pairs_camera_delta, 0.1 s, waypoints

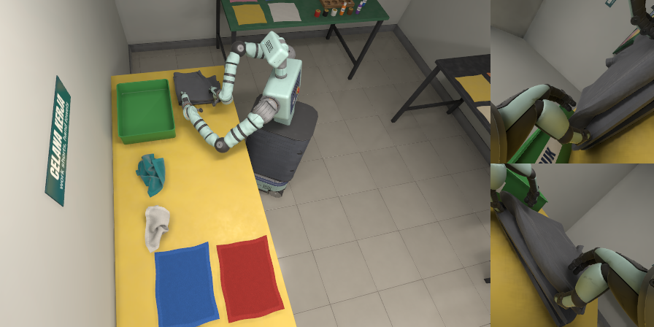R -219 -451 1935, -26 20 94, -46 -88 6, 46, tips 13 10 104, 18 68 105, 3 69 105. L -398 -420 1895, -31 -12 94, 25 95 20, 46, tips 13 -10 104, 18 -68 105, 4 -69 106. Base. Camera 1532, 9 -49 -87

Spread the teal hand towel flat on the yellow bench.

R: position x=+0 y=+0 z=-1 rotation rx=+0.0 ry=-0.1 rz=+0.1 thumb thumb_x=+0 thumb_y=+0 thumb_z=+0 index index_x=+0 index_y=+0 index_z=+1 middle middle_x=+0 middle_y=+1 middle_z=+0 | L: position x=+0 y=+0 z=+1 rotation rx=-0.1 ry=+0.3 rz=+0.1 grip=-1 thumb thumb_x=+0 thumb_y=+1 thumb_z=+0 index index_x=+0 index_y=+0 index_z=+0 middle middle_x=+0 middle_y=+0 middle_z=+0 | base forward=+0 left=+0 turn_left=+0.0
